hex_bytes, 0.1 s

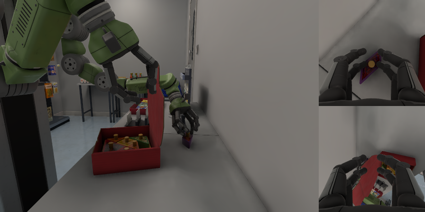R -39 54 384, 44 85 29, -85 50 -17, 24, tips 18 -20 146, 18 20 147, -18 20 147, -18 -20 146. L 127 263 682, 32 74 -59, -88 0 -47, 25, tips 18 21 147, 18 -21 147, -18 -20 147, -18 20 147. Base. Camera 1083, 0 23 97, 100 -1 0

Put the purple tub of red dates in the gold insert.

800800800800800800CF88008008008008008008008008008008008008137FF7EE800800800CCD8007EF7FD800800800800800800800800800800800800
